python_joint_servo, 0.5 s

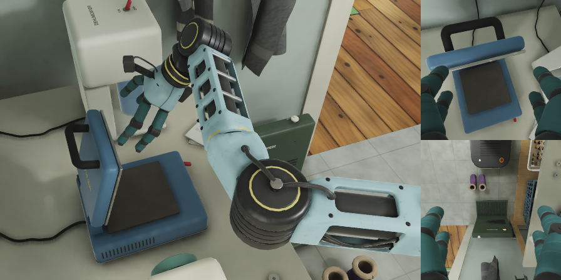R joints 114 12 -62 100 -58 115 -168, 285 3 483, 0 0 -100, 0 100 0, 112, tips 19 -66 131, 19 66 131, -19 66 131, -19 -66 131. L joints 95 73 -87 83 -126 89 -7, 530 586 312, 22 56 -80, 96 -28 7, 104, tips 19 60 131, 19 -60 131, -19 -60 131, -19 61 131. Torso joints 812. Camera -97 702 927, 62 -28 -73, -37 -93 4
right.servo_j([1.984, 0.202, -1.079, 1.753, -1.014, 2.010, -2.930])
right.gripper.move(0.112)
right.move_thumb(0.019, -0.066, 0.131)
right.move_index(0.019, 0.066, 0.131)
right.move_middle(-0.019, 0.066, 0.131)
right.move_ring(-0.019, -0.066, 0.131)
left.servo_j([1.654, 1.270, -1.524, 1.457, -2.193, 1.561, -0.115])
left.gripper.move(0.104)
left.move_thumb(0.019, 0.060, 0.131)
left.move_index(0.019, -0.060, 0.131)
left.move_middle(-0.019, -0.060, 0.131)
left.move_ring(-0.019, 0.061, 0.131)
torso.move(0.812)

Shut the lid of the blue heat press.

right.servo_j([1.983, 0.203, -1.079, 1.753, -1.015, 2.010, -2.931])
left.servo_j([1.658, 1.338, -1.486, 1.221, -2.159, 1.589, -0.193])
